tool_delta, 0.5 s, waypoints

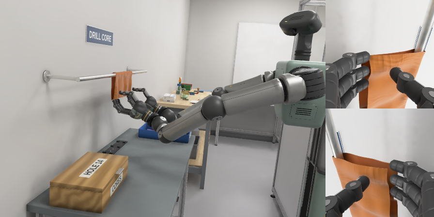R -153 205 1583, -88 -46 13, -46 89 8, 30, tips 0 -24 145, 23 23 147, 0 23 147, -23 23 147. L -193 202 1365, -86 -45 23, 44 -89 -12, 30, tips 0 24 145, 23 -23 147, 0 -23 146, -23 -23 146. Base. Camera 534, 1 17 98, 100 -7 0

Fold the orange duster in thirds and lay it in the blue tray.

R500503505500500500501t500500500i500500500m500500500r500500500 L500495509500500500501t500500500i500500501m500500500r500500500 B500500500
